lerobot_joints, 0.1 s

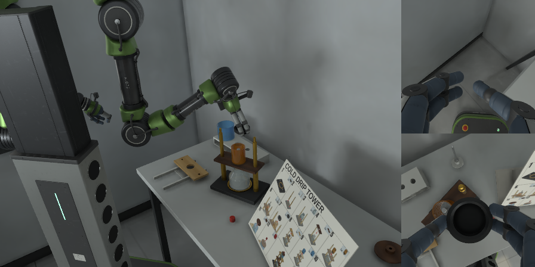R joints 74 -9 130 44 -107 91, 249 -527 1061, 11 -28 -95, -89 -45 2, 52, tips 0 -34 145, 12 36 147, -12 35 146. L joints 5 -26 122 46 -72 66, 420 171 971, 57 0 -82, 0 -100 0, 12, tips 0 15 145, 12 -14 146, -12 -14 147. Torso joints 767. Base. Camera -890 -750 1690, 83 28 -48, 27 -96 -10
{"right_j1.pos": 74.2, "right_j2.pos": -9.3, "right_j3.pos": 130.0, "right_j4.pos": 43.6, "right_j5.pos": -106.9, "right_j6.pos": 91.0, "right_grip.pos": 41, "right_thumb_x.pos": 0.0, "right_thumb_y.pos": -34.0, "right_thumb_z.pos": 145.1, "right_index_x.pos": 11.5, "right_index_y.pos": 35.6, "right_index_z.pos": 146.6, "right_middle_x.pos": -11.5, "right_middle_y.pos": 35.2, "right_middle_z.pos": 146.4, "left_j1.pos": 5.2, "left_j2.pos": -26.4, "left_j3.pos": 122.4, "left_j4.pos": 45.8, "left_j5.pos": -71.7, "left_j6.pos": 66.3, "left_grip.pos": 10, "left_thumb_x.pos": 0.0, "left_thumb_y.pos": 15.3, "left_thumb_z.pos": 145.2, "left_index_x.pos": 11.5, "left_index_y.pos": -14.3, "left_index_z.pos": 146.5, "left_middle_x.pos": -11.5, "left_middle_y.pos": -14.3, "left_middle_z.pos": 146.5, "t1.pos": 767.2, "forward.pos": 0.0, "left.pos": 0.0, "turn_left.pos": 0.0}

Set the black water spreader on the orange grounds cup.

{"right_j1.pos": 74.3, "right_j2.pos": -9.0, "right_j3.pos": 129.5, "right_j4.pos": 43.7, "right_j5.pos": -107.0, "right_j6.pos": 90.9, "right_grip.pos": 30, "right_thumb_x.pos": 0.0, "right_thumb_y.pos": -24.8, "right_thumb_z.pos": 143.6, "right_index_x.pos": 11.5, "right_index_y.pos": 27.0, "right_index_z.pos": 145.6, "right_middle_x.pos": -11.5, "right_middle_y.pos": 26.8, "right_middle_z.pos": 145.4, "left_j1.pos": 4.6, "left_j2.pos": -26.4, "left_j3.pos": 122.4, "left_j4.pos": 45.4, "left_j5.pos": -71.3, "left_j6.pos": 66.8, "left_grip.pos": 10, "left_thumb_x.pos": 0.0, "left_thumb_y.pos": 15.5, "left_thumb_z.pos": 145.2, "left_index_x.pos": 11.5, "left_index_y.pos": -14.6, "left_index_z.pos": 146.6, "left_middle_x.pos": -11.5, "left_middle_y.pos": -14.6, "left_middle_z.pos": 146.7, "t1.pos": 767.2, "forward.pos": -0.8, "left.pos": 34.5, "turn_left.pos": 1.6}
